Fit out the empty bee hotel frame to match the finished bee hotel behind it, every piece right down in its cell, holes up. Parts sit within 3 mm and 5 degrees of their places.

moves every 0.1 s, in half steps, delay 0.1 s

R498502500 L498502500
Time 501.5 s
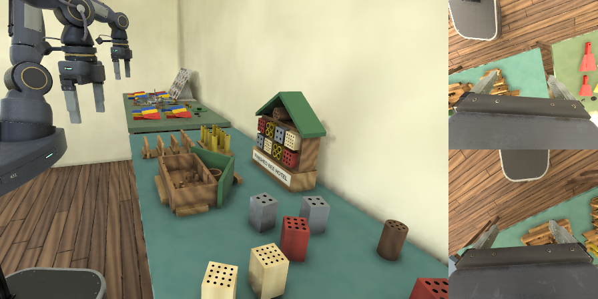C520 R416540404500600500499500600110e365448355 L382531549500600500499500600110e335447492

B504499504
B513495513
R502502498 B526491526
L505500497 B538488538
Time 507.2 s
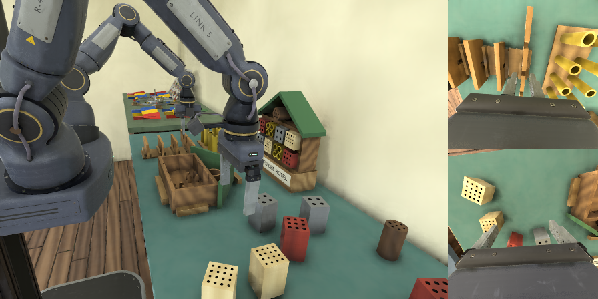C520 R508569365500600500462500592110e454456351 L459586521500600499592501539026e402475517

L498540500
L498530500
L498520500500500500474
hold
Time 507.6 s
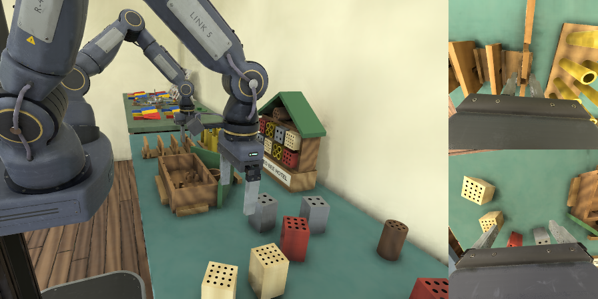C520 R508569365500600500462500592110e454456351 L459594521500600500593500538026e405479519

hold
L500500500
hold
hold
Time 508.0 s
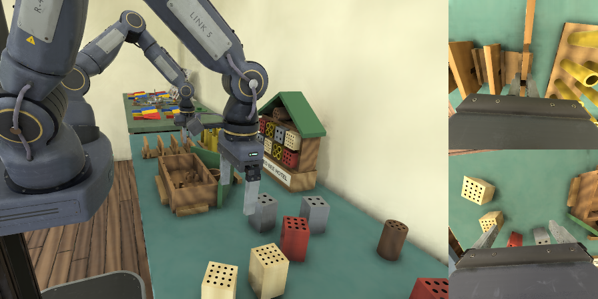C520 R508569365500600500462500592110e454456351 L459595521500600500593500538010e406479519

L498500500
L498490500
L498476500
L498452500
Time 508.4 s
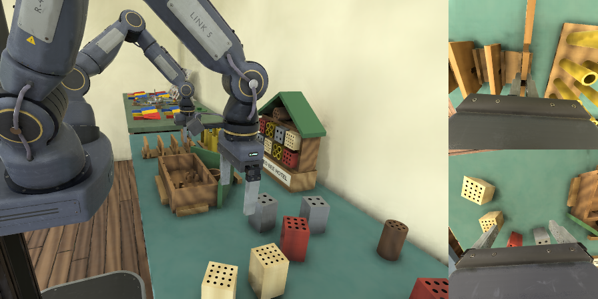C520 R508569365500600500462500592110e454456351 L459593521500600500593500538009e405479519

L498432498
L499420494
L500420486
L503432466
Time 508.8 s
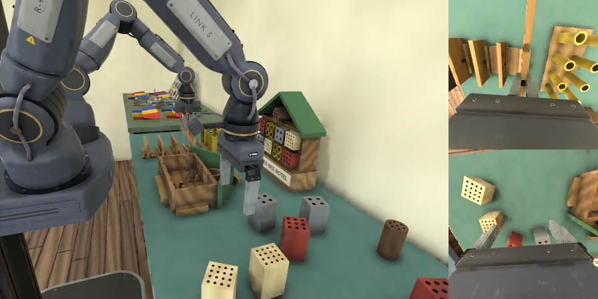C520 R508569365500600500462500592110e454456351 L459578520500600500593500538009e399471515

L505448444
L509474416
L513492393
L516500379
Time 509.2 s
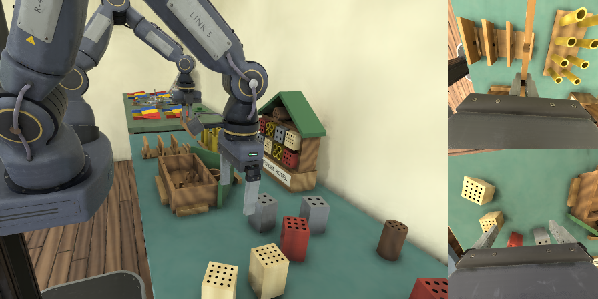C520 R508569365500600500462500592110e454456351 L461569505500600500593500538009e397465509

L514502375
L515502371
L516500373e548502465
L517502371e553506460
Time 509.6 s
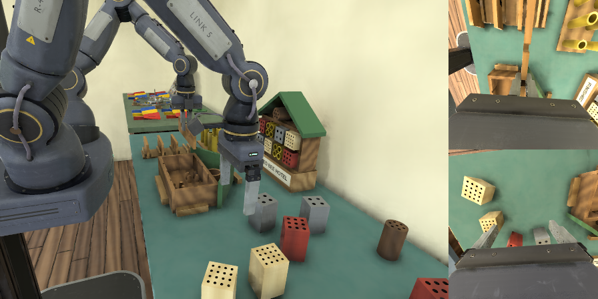C520 R508569365500600500462500592110e454456351 L465569478500600501593500538009e405463501

L515502371e557506450
L514506377e557508446
L514512387e555512446
L510528411e552518452
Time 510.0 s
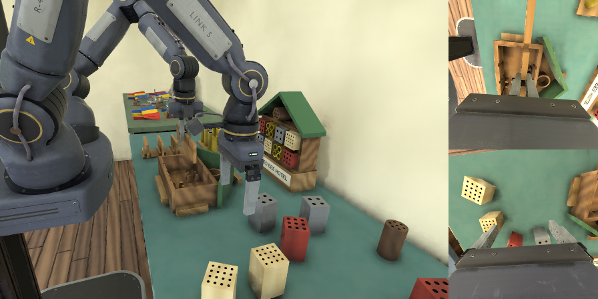C520 R508569365500600500462500592110e454456351 L468570450500600501593500538009e418464490

L507540434e547522459
L505538456e537520470
L502528474e523514481
L500516486e512508490
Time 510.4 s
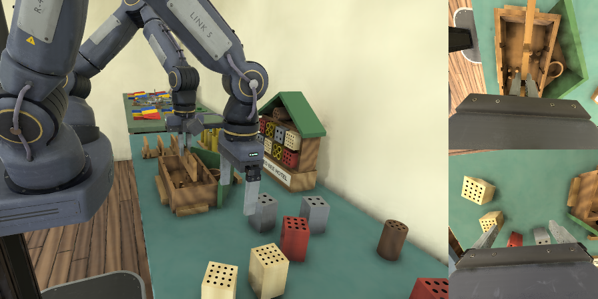C520 R508569365500600500462500592110e454456351 L470577437500600500593500538009e428468481

Le505504497
L498500498
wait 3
L500502502
L499504504
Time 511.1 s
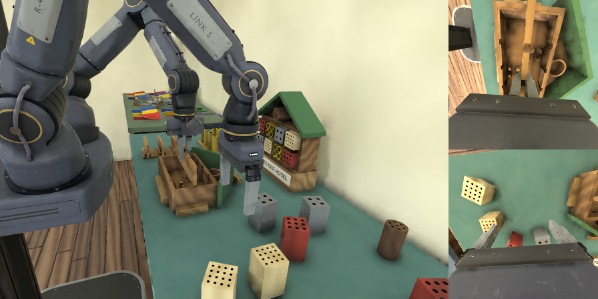C520 R508569365500600500462500592110e454456351 L470578436500600500593500538009e430469480

L500508502500498500500
L500510502
L500512500
L498512500
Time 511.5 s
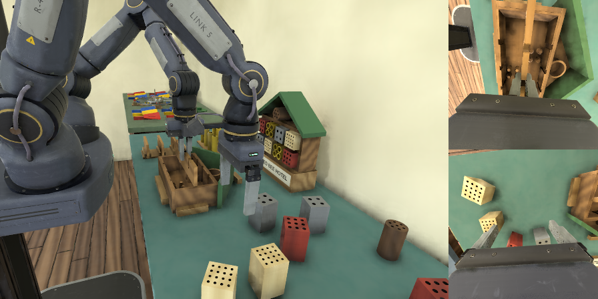C520 R508569365500600500462499592110e454456351 L470580436500600500592500539009e430470479

hold
L498504502
hold
hold
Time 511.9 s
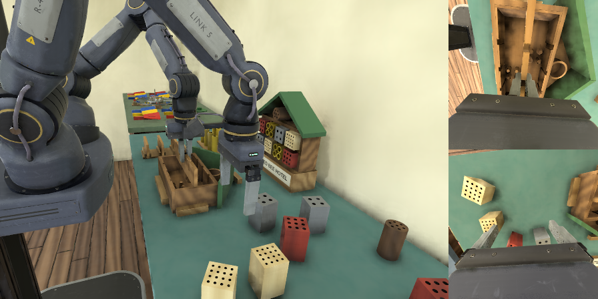C520 R508569365500600500462500592110e454456351 L470581436500600500592500539009e431471479

hold
L498510500
L498522500
L498540500
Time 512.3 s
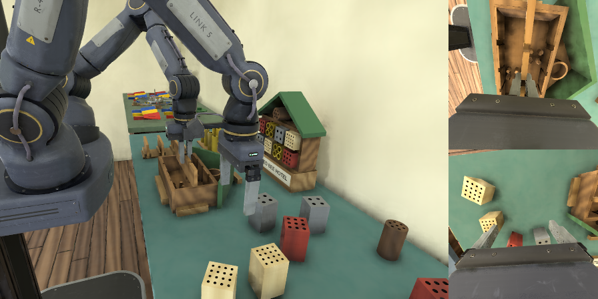C520 R508569365500600500462500592110e454456351 L470583436500600500592500539009e431471479

L498550500
L498548500
L498538500
L498524500
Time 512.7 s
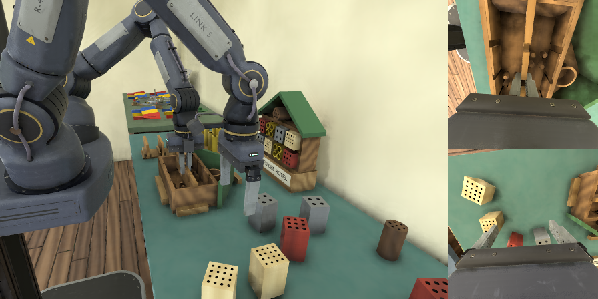C520 R508569365500600500462500592110e454456351 L470592436500600500592500539009e436476477

L498510500500500498514
L498502500500500498508
L498502500500500500500
hold
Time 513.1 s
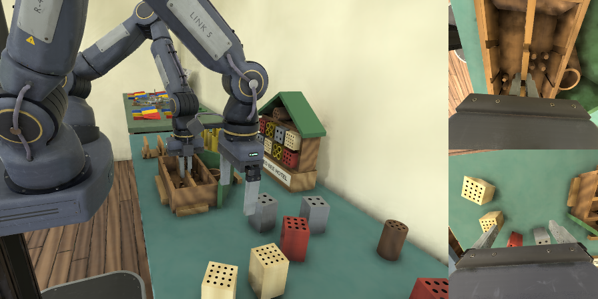C520 R508569365500600500462500592110e454456351 L470595436501600500592499539013e438477476

L498500500
L498490502
L498476502
L498454500
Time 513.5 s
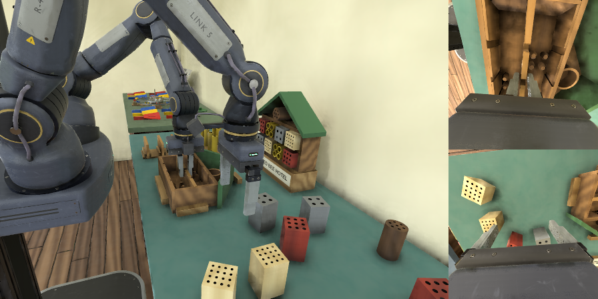C520 R508569365500600500462499592110e454456351 L470593436500600500592500539017e437477476

L498434500
L497432504
L494440509
L489460529
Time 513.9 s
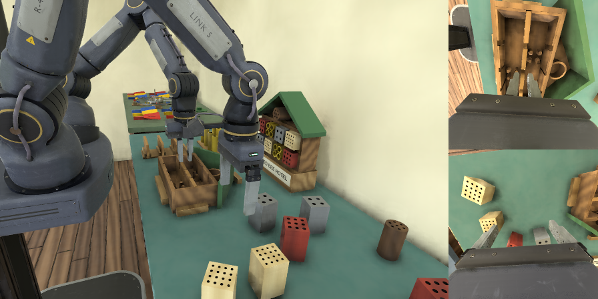C520 R508569365500600500462499592110e454456351 L470579437501600500592499539017e430470479

L481480554500500500508
L473494581
L465500602
L461502617
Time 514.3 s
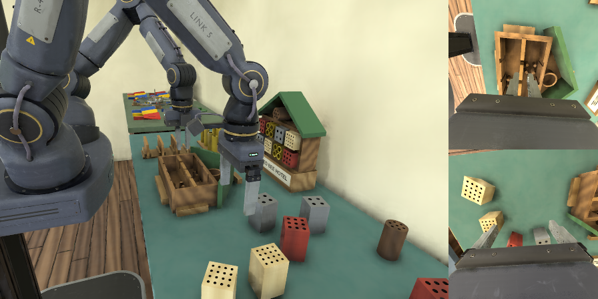C520 R508569365500600500462499592110e454456351 L466575450501600500592499539017e422465487

L460502621
L460500623e432494556
L458500621e431496550
L458502621
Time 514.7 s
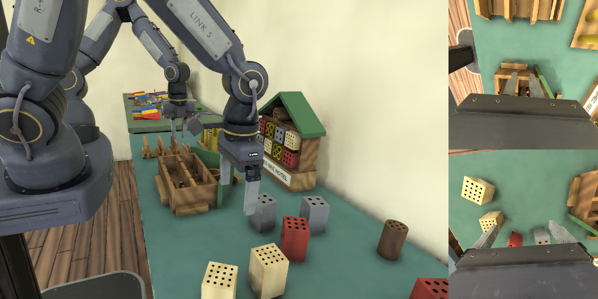C520 R508569365500600500462499592110e454456351 L457575478501600500592500539025e407463500

L460502619
L467500606
L472500583
L478502561
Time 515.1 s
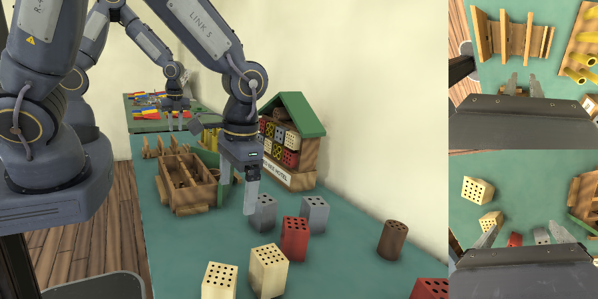C520 R508569365500600500462499592110e454456351 L450575502501600500592500539025e394462507

L485506540
L492520525
L496534514
L497532506
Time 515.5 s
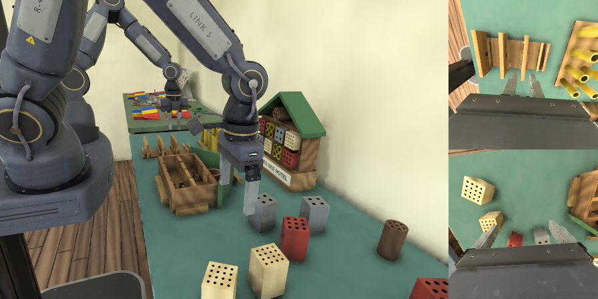C520 R508569365500600500462500592110e454456351 L447578510500600500592500538025e391463510

L498524500
L498514498
hold
hold
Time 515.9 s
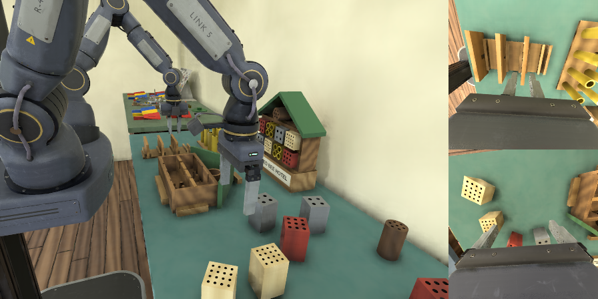C520 R508569365500600500462500592110e454456351 L447582511500600500592500539025e394466512

hold
hold
L500500500
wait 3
L498506500
L498514500
L498528498
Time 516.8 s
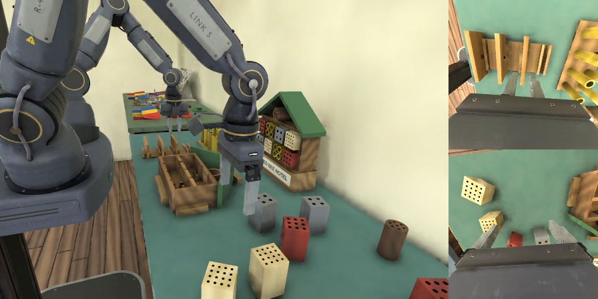C520 R508569365500600500462500592110e454456351 L447582511500600500592500539025e394466512

L500538498
L500544498
L498540500
L498530500500500500500
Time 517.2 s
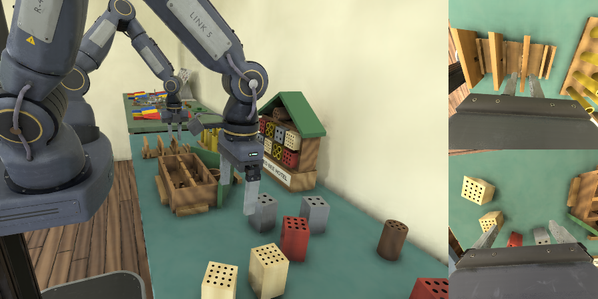C520 R508569365500600500462500592110e454456351 L447591511500600500592500539025e398470514

L498518500500500500475
L500510500
hold
hold
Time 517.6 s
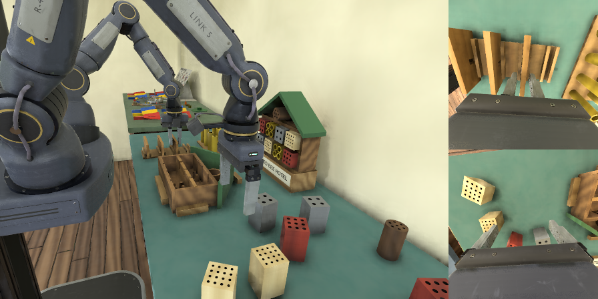C520 R508569365500600500462500592110e454456351 L447594511500600500592500538025e401472515

hold
hold
L498500498
L498490498
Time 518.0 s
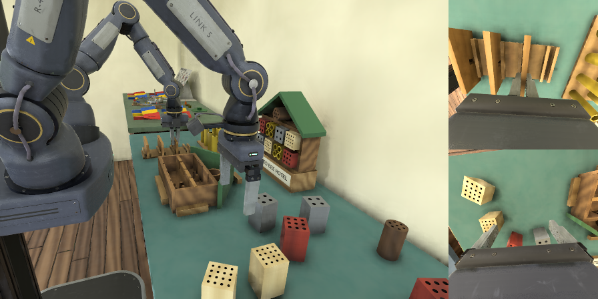C520 R508569365500600500462500592110e454456351 L447594511500600500592500538009e401472515

L498478500
L498456500
L498436500
L499426496
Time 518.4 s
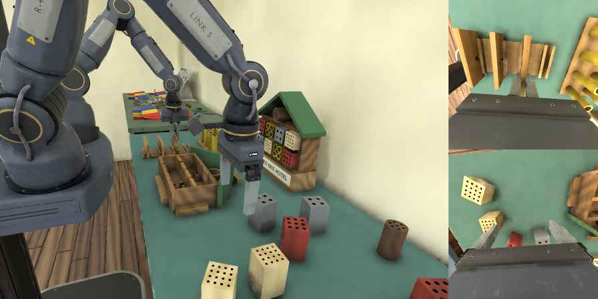C520 R508569365500600500462500592110e454456351 L447586511500600500592500539009e398469513

L502422490500496502500
L508430475500486502500
L517446456500476500500
L528470430500466500500
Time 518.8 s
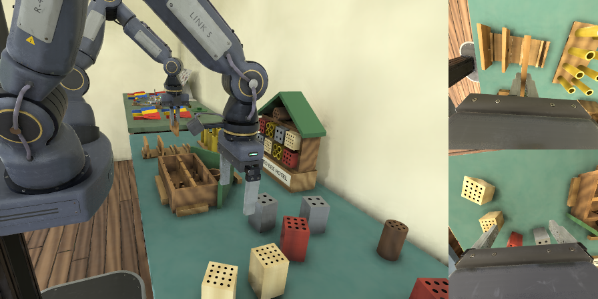C520 R508569365500600500462500592110e454456351 L449570507500600500589500545009e390461507

L535488408500454500500
L539498395500446500500
L543502387498442500500
L543502385498440500500e563504464
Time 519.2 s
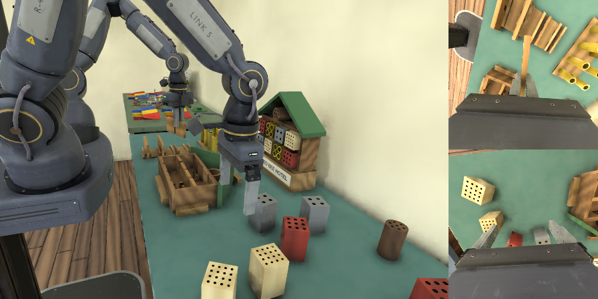C520 R508569365500600500462500592110e454456351 L457567486500600501567500574009e397459501

L543502383500438498500e564506454
L545500382500438498500
L545500382500440500500
L545502382498438500500
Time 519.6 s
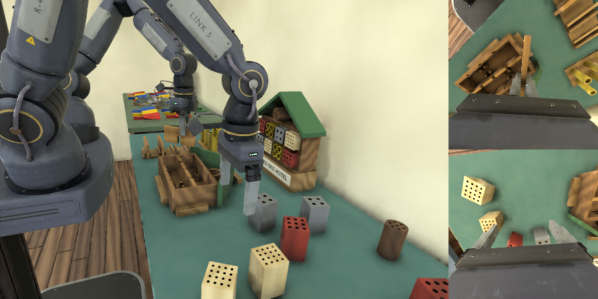C520 R508569365500600500462500592110e453456351 L467567460500600501527500596009e411460490

L543504387498440498500
L540508393500444498500
L536514403500448500500
L528528426498460500500
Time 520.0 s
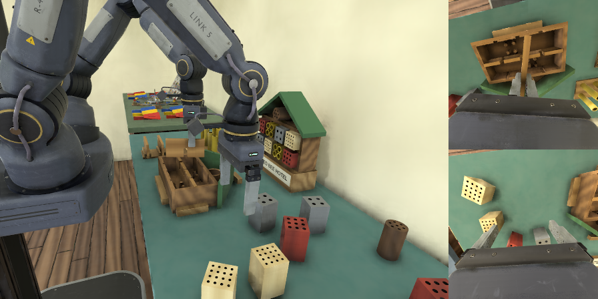C520 R508569365500600500462500592110e453456351 L476569436499600501484499599009e424462472

L521540445498470498500
L512538463500480498500
L508526477500488500500
L504512488
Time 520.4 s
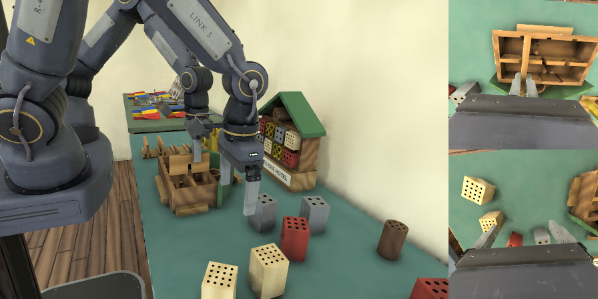C520 R508569365500600500462500592110e453456351 L480576424499600501464499593009e431467461

L501504496500498498500
hold
L496500501500500500500
hold
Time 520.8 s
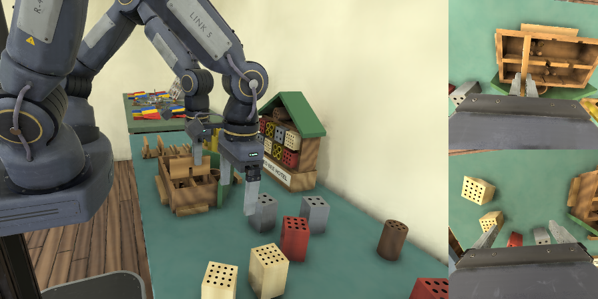C520 R508569365500600500462499592110e453456351 L481577423500600501462500592009e432468459

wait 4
L498502502
hold
hold
hold
L498502500
L498504502
L500508502
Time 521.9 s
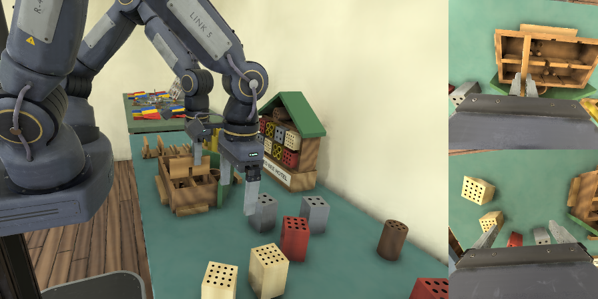C520 R508569365500600500462499592110e453456351 L481577424500600500462500592009e432468459

L500512502
L498512500
L498512500
L498510500
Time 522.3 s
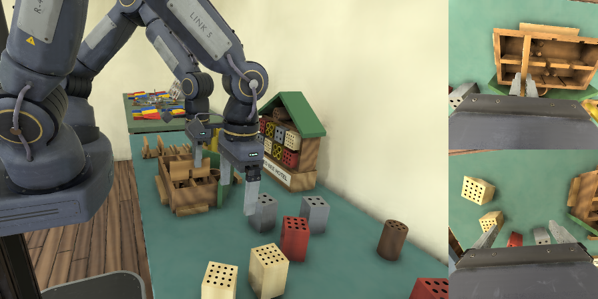C520 R508569365500600500462499592110e453456351 L481579424500600500462500592009e433469459

hold
hold
hold
L498510500
L498522500
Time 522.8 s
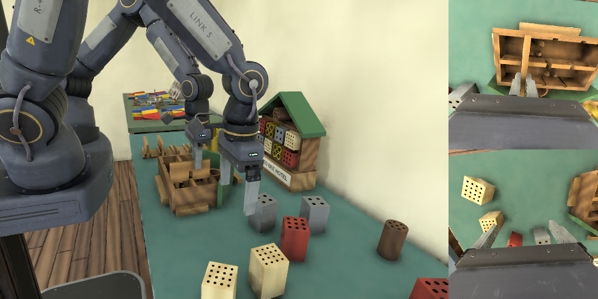C520 R508569365500600500462499592110e453456351 L481580424500600500462500592009e434470459

L498538500
L498550500
L498550502
L498538502
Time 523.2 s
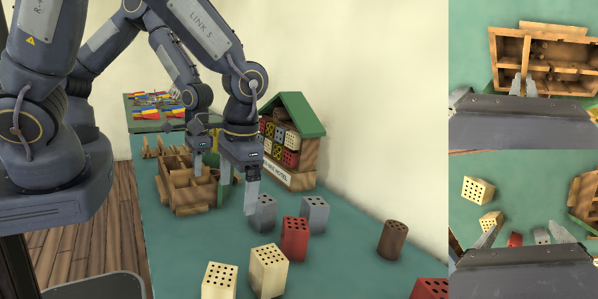C520 R508569365500600500462500592110e453456351 L481588424500600500462499592009e437474457

L500522500
L498512500500498500515
L498504500500498500508
hold
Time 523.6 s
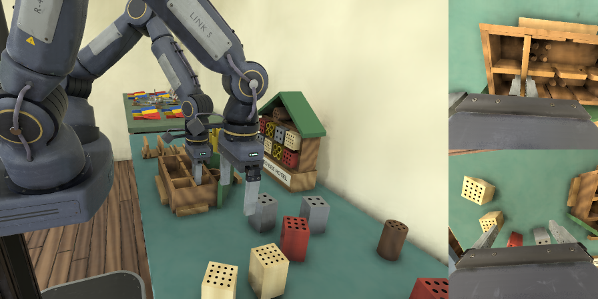C520 R508569365500600500462499592110e453456351 L481593424500600500461499592009e440477455

hold
hold
hold
hold
L498490500
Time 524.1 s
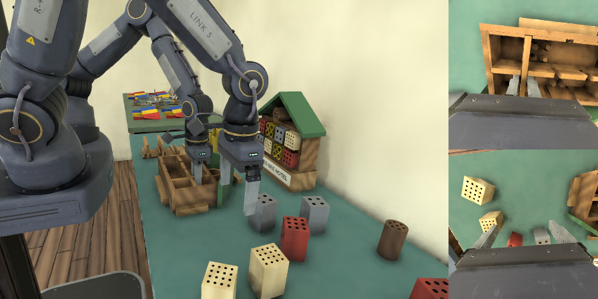C520 R508569365500600500462499592110e453456351 L481594424500600500461499592017e440477455

L498474500
L498452500e481476519
L498436502500502500500e474468524
L497436508500504500500
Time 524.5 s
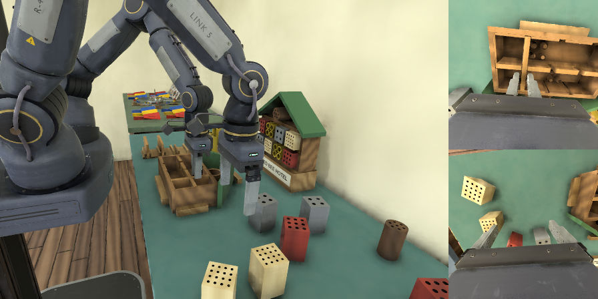C520 R508569365500600500462499592110e453456351 L481586424500600500461500592017e437474457

L492444513500506500500
L479466531500516500500
L467484553500530500509
L453496576500542500500
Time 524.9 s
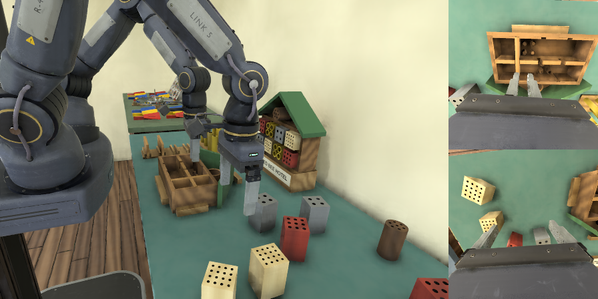C520 R508569365500600500462499592110e454456351 L478575429500600500471500596017e431467463

L442500596500552500500
L434502605500558500500
L431502610500562502500
L433502611500562502500
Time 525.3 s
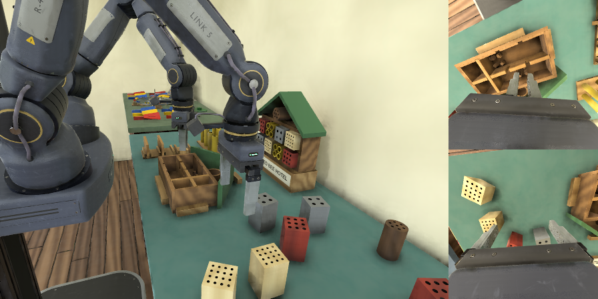C520 R508569365500600500462499592110e454456351 L465575450500600500511500599017e421462479

L434502609500562500500
L432502608500562500500
L431502610502562500500
L433502613502564500500
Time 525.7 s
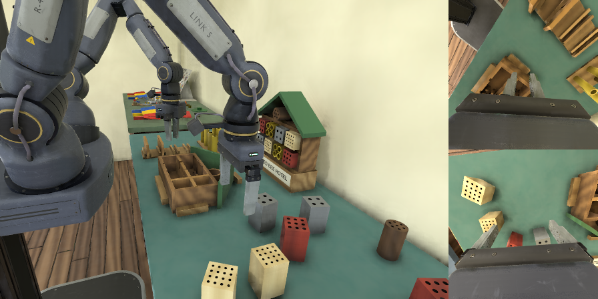C520 R508569365500600500462499592110e454456351 L451575475500600499555500583026e405459495

L434502607500562500500
L443502592500552500500
L451502579502544500500
L466502557502532500500
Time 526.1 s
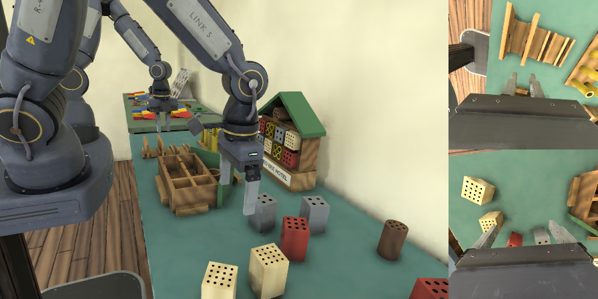C520 R508569365500600500462499592110e454456351 L438575497500600499585500553026e388458503

L477506539500522500500
L486518522500514500500
L492532511502508500500
L495532503
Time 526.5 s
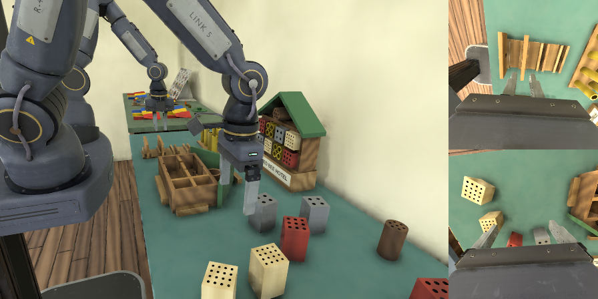C520 R508569365500600500462500592110e454456351 L433578505500600499592500539026e383458506

L498526500
L498514500500500500500
hold
hold
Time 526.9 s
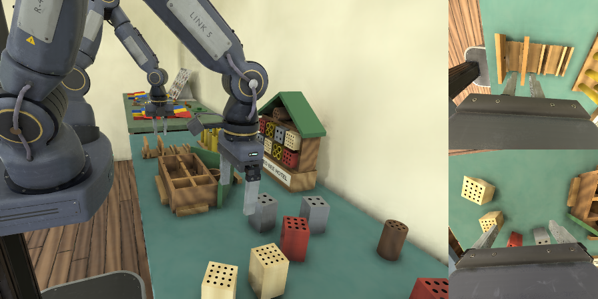C520 R508569365500600500462500592110e454456351 L433582505500600500592500538026e387461508

hold
L500506500
L500514500
L500526498
L500536498
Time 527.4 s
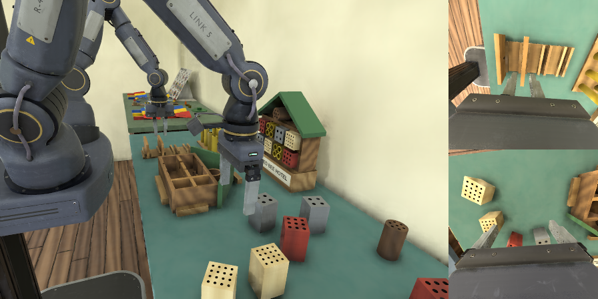C520 R508569365500600500462500592110e454456351 L433583505500600500592500538026e387462509

L500542498e527524521
L498540498
L498530498
L500518500502500500474
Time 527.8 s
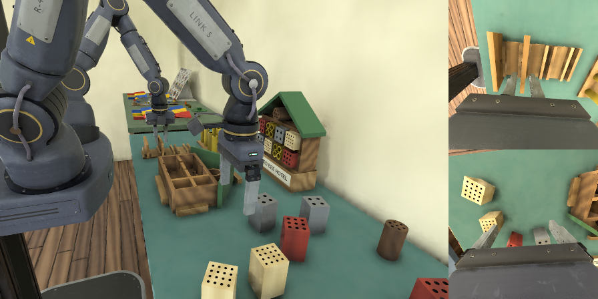C520 R508569365500600500462500592110e454456351 L433592505500600500592500538026e393466512

hold
L498504500
hold
hold
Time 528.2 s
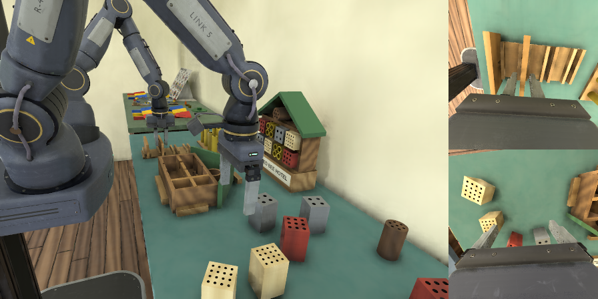C520 R508569365500600500462500592110e454456351 L433594505500600500592500539025e396468513

hold
L500498498
L500490498
L498478500
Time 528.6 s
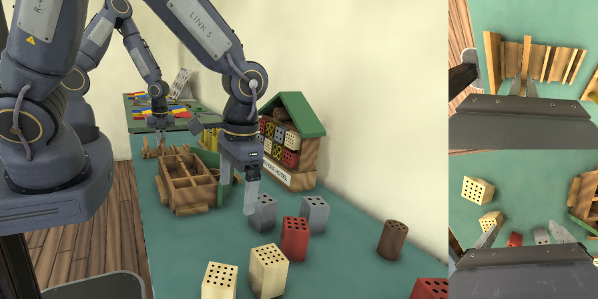C520 R508569365500600500462500592110e454456351 L434594505500600500592500538009e396467513

L498456500
L498438500
L498424498500498500500
L503422492498496500500
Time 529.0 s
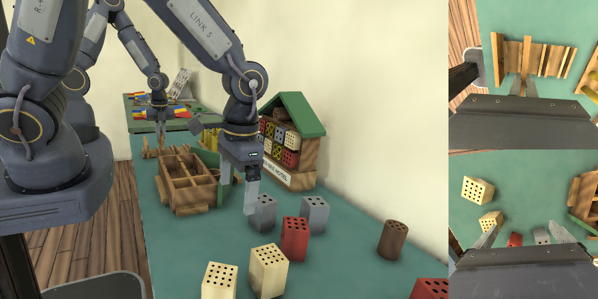C520 R508569365500600500462500592110e454456351 L433584505500600501592500538009e388462509

L511432480498488500500
L520448465500476500500
L533470447500464500500
L543488432500454500500
